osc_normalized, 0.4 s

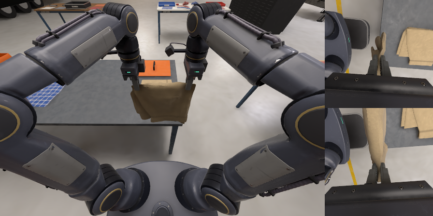R 404 -111 1152, 0 0 -100, 100 1 0, 8. L 402 106 1152, 0 0 -100, 100 1 0, 7. Base. Head 0 52. Camera 46 -2 1459, 61 0 -79, 0 -100 0

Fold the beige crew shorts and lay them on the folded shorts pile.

[0.003, 0.001, -0.001, 0.000, 0.000, 0.000, 0.92, 0.003, 0.001, -0.001, 0.000, 0.000, 0.000, 0.92, -0.069, -0.195, 0.000, 0.000, 0.000]
